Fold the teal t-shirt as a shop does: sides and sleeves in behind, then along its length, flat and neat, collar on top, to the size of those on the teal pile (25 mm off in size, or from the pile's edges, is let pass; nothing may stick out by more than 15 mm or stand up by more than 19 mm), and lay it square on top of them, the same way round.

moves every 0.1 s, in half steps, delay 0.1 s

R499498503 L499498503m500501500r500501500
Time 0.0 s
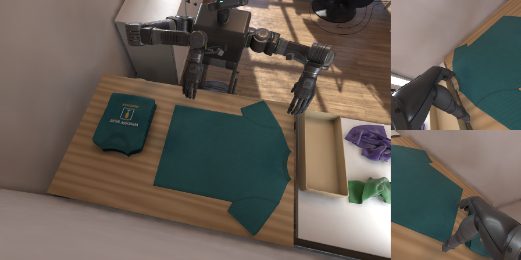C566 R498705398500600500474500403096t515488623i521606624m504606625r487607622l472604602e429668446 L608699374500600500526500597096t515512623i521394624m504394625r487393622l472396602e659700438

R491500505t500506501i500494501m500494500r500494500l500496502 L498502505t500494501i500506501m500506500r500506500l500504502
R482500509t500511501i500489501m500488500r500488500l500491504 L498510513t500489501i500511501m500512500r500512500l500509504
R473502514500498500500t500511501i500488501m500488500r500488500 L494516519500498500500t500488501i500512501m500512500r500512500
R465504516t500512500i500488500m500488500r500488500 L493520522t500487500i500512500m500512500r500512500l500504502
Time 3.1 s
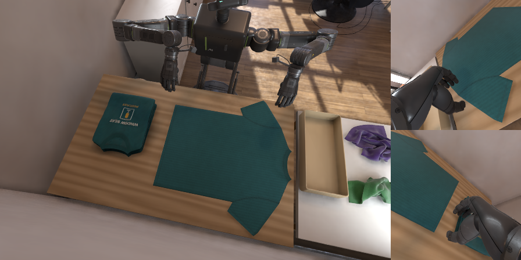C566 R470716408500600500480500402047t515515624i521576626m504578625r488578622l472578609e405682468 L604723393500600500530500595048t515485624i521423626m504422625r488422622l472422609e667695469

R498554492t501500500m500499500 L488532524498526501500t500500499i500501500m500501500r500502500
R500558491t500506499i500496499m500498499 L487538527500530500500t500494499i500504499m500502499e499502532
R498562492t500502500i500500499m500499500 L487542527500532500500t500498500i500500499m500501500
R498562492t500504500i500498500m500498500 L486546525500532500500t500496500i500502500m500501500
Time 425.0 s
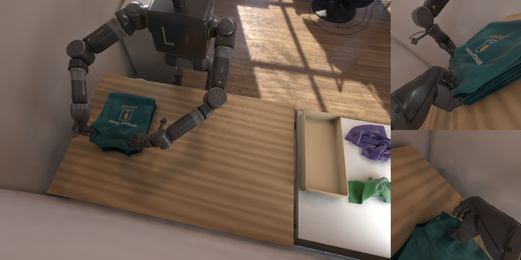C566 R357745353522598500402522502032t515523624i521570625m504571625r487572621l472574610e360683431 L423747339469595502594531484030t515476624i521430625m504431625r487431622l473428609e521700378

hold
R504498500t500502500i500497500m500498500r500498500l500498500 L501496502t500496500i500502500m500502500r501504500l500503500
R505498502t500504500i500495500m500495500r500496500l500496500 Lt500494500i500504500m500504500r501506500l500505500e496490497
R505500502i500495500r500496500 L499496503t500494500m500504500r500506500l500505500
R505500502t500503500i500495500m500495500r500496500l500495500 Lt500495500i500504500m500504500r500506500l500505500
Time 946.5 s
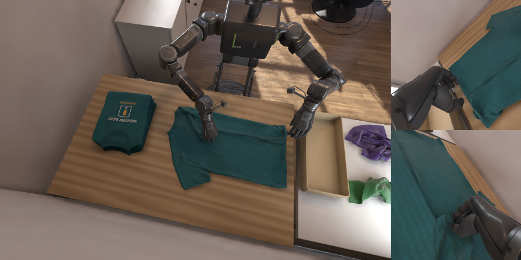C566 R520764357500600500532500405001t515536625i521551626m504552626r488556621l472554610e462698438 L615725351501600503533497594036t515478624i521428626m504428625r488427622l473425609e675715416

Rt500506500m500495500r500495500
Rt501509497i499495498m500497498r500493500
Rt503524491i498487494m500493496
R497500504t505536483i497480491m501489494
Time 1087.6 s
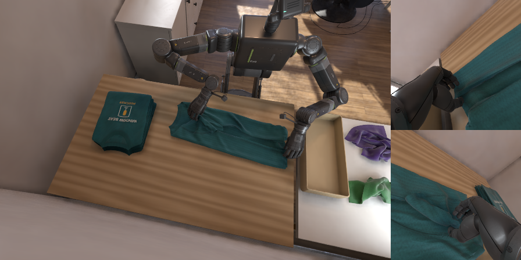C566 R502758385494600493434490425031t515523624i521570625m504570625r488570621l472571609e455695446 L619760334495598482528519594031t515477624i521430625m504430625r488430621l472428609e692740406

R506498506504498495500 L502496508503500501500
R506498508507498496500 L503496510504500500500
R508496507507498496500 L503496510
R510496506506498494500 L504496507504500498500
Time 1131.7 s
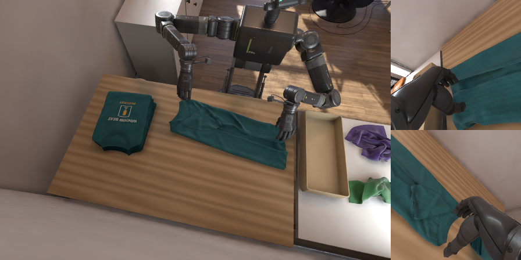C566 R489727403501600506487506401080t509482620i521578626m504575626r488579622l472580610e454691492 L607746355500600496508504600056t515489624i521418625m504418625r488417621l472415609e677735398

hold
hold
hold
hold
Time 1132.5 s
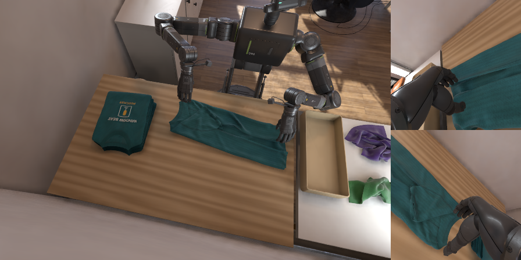C566 R490728401501600507486507401075t511486622i521578626m504576626r488578622l472580610e454690490 L607746353500600496508504600054t515487624i521419625m504419625r488418621l472417609e677735398

R536510492498506501500t502515501 L520500478503504501500t500495500i500505500m500505500r500505500l500505500
R539514493498506501500t501510500 L521500475503504501500i500502500m500501500r500504500
R541518492498506501500t500509500 L522502473500506500500t501487498i500507499m500503499l500502500
R541520492500506500500t500511500 L521502471500506500500t500499500i500501500m500501500l500501500
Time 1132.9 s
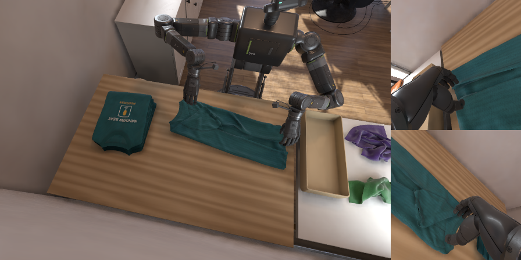C566 R498731399501600506482506402056t515506625i521577626m504577626r488578622l472580610e454689484 L611747347500600498511502599043t515481624i521424625m504424625r488424621l473422609e680734398

R539522493499508498500t500503500i500497500m500499500 L521504471501506502500t500491498i500506499m500504499
R535526493497508499500t501513499i500492499m501496499 L521504471501506502500t499505501i500498501m500501501
R531526495498508501500t500503500i500501500m500501500 L518506475502506499500
R523528497498508501500m500502500 L515506476502504499500t500506501
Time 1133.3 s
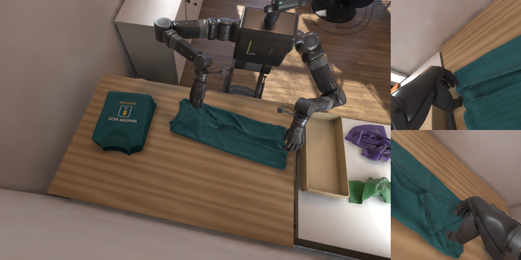C566 R506737397501600505477505403041t515517625i521572625m504575625r488578622l472580610e455688477 L615748341500600499516501599035t515476624i521427625m504426625r488425621l473423609e683733400

R515528499498508501500 L513508477500504500500i500499500
R508532502498508501500e505498484 L511510478500506500500
R505530504500508500500e502502490 L509512482500508500500
R505530509500508500500e499508494 L506516486500508500500
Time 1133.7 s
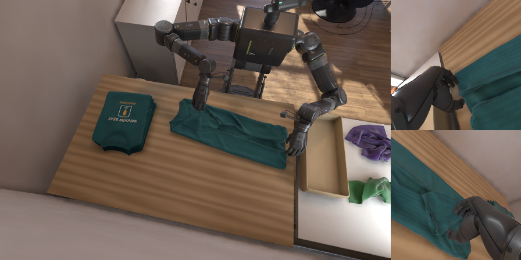C566 R509744396501600504471504404046t515517625i521577626m504577625r488578622l472580610e456689471 L618750336500600500520500598040t515481624i521426626m504426626r488425621l473423609e684732400

R506532515502506499500 L505522488500508500500
R505530518502506499500 L503522489500508500500
R505526518500506500500 L502524492500506500500
R505524518500506500500 L502522495500504500500
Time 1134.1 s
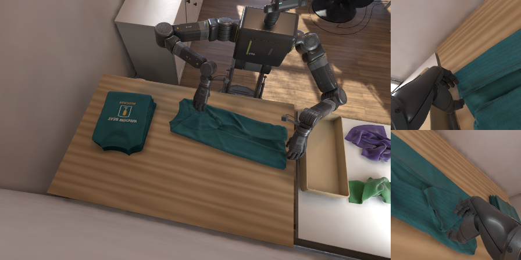C566 R510751399502600505466505406046t515517625i521577626m504578625r488578622l472580610e456691470 L619755333500600500526500597040t515481624i521426626m504426626r488425621l473423609e684733401

R503520514 L500518496500504500500
R502512508 L499510498
hold
hold
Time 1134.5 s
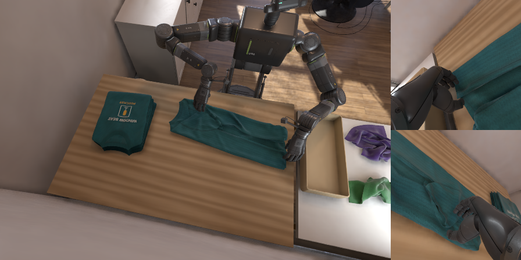C566 R510755401502600505464505407046t515517625i521577626m504578625r488578622l472580610e456693471 L619759332500600500528499596040t515481624i521426626m504426626r488425621l473423609e684735401

hold
R501502502 L501500502498500501500
R501506502 L501502502
R501510502 L501504502498500501500
R503510501 L501506502
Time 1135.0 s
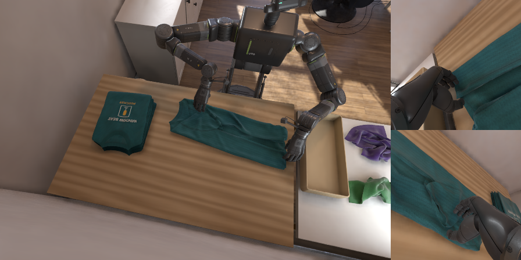C566 R510756401502600505464505407046t515517625i521577626m504578625r488578622l472580610e456693470 L618760332500600499528501596040t515481624i521426626m504426626r488425621l473423609e685735402

R503512501 L501508502498500501500
R502512499 L498508501
R500512500 L498508501496500502500
R501512502 L499506503
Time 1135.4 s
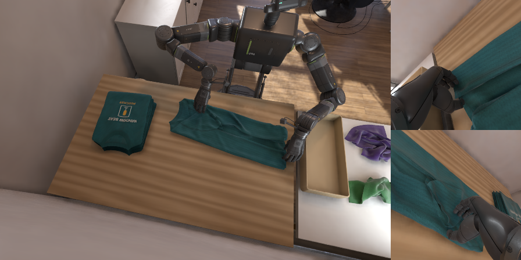C566 R511759401502600505464505407046t515517625i521577626m504578625r488578622l472580610e456694469 L618762332499600498528502596040t515481624i521426626m504426626r488425621l473423609e685736403

R501510502 L501506502
R501508502 L501504502
R501504502
L499498503497500499500
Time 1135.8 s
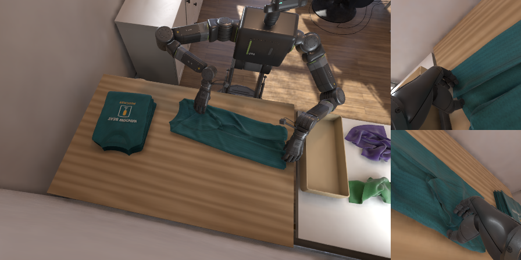C566 R511761401502600505464505407046t515517625i521577626m504578625r488578622l472580610e456695469 L618763332499600497528503596040t515481624i521426626m504426626r488425621l473423609e685737404

Lm500500499
L501498502500500500500
hold
hold
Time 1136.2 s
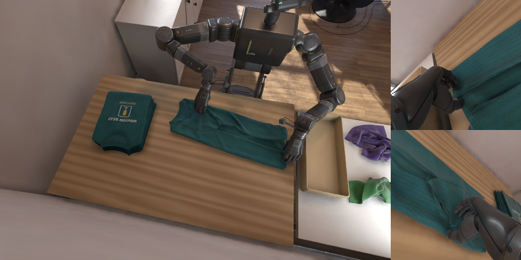C566 R511761401502600505464505407046t515517625i521577626m504578625r488578622l472580610e456695469 L618763332499600497528503596040t515481624i521426626m504426625r488425621l473423609e685737404

hold
R500498500t500504500i500497500m500497500r500497500l500499500 L500498500t500498500i500504500m500502500r500503500l500503500
R498498496t500506500i500495500m500495500r500495500l500497500 L499500498t500495500i500506500m500504500r500505500l500505500
R500498496i500495500m500495500r500495500 L500500496i500506500l500505500
R500498496t500506500i500495500m500495500r500495500l500496500 L500498496t500496500i500506499m500504500r500505500l500505500
R498500496t500505500i500495500m500495500r500495500l500497500 L499498498t500496500i500506499m500504500r500505500l500505500
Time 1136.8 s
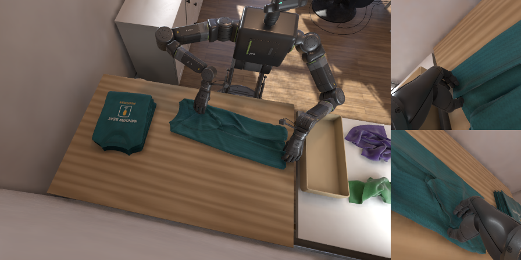C566 R510761400502600505464505407037t515521625i521573626m504573625r488574622l472578610e456695468 L618763331499600497528503596032t515477624i521430626m504429625r488429621l473427609e685737403

R498500496t500505500i500494500m500495500r500495500l500496500 L499500498i500505500m500504500r500505500l500505500
R498498496t500505500i500494500m500495500r500495500l500496500 L501500497t500496500m500504500r500505500l500505500
R498498496t500506500i500494500m500495500r500495500l500496500 L500498496t500496500i500504500m500504500r500505500l500505500
R498498496t500506500i500494500m500495500r500495500l500496500 Lt500496500i500505500m500504500r500505500l500505500
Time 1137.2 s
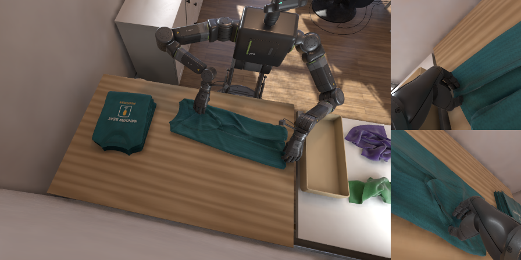C566 R510761399502600505464505407025t515527625i521566626m504567625r488568622l472573610e456695468 L618764330499600497528503596023t515473624i521436625m504434625r488435621l473433609e684737403

R498498496t500506500i500494500m500495500r500495500l500495500 L501498497t500496500i500505500m500504500r500505500l500505500
R500498496t500506500i500494500m500495500r500495500l500495500 L500498496t500496500i500505500m500504500r500505500l500505500
R500498496t500506500i500494500m500495500r500495500l500494500 Lt500495500i500505500m500504500r500505500l500505500
R498498496t500506500i500494500m500494500r500495500l500494500 L499498498t500495500i500505500m500504500r500505500l500505500
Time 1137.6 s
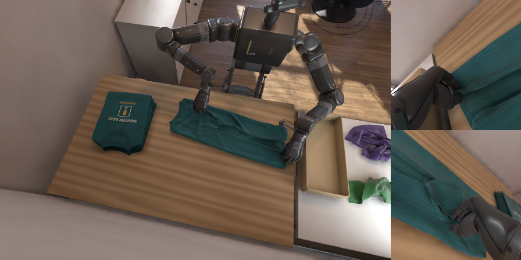C566 R509761398502600505464505407009t515535625i521558626m504560626r488561622l472567610e457695467 L617763329499600497528503596012t515468624i521443625m504439625r488442622l473440609e684737402

R498498496t500506500i500494500m500494500r500495500l500494500 L500498496t500495500i500506500m500504501r500505500l500505500
R498498496t499507499i500493499m500494499r500495500l500494500 L500498496t500495500i500506500m500504501r500505500l500505500
R500498496t499508499i500492498m500494499r500494500l500494500 L499498498t500495500i500507499m500505500r500505500l500505500
Rt500508499m500494500r500494500l500494500 L500498500t500494499i500506498m500506499r500505500l500505500
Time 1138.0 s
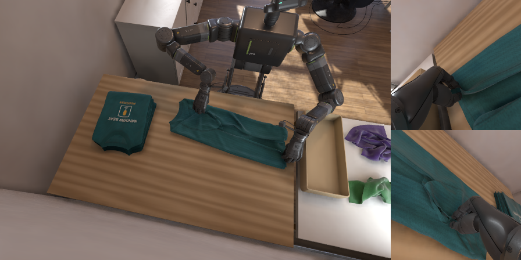C566 R509761397502600505464505407000t515539626i521554627m504554626r488555622l472560610e457695467 L617763328499600497528503596004t515464625i521447626m504444626r488448622l473446609e683737402

Rt500503499i500496499m500495500r500494500l501494500 Lt500492499m500506499
Rt501506498i500495499m500499499l501493499 Lt500496499m500506500
Rt502522493i499486495m501494497 Li499502500m500506500
Rt504536485i498480491m501491495 Lt501488496i499506498m501503498
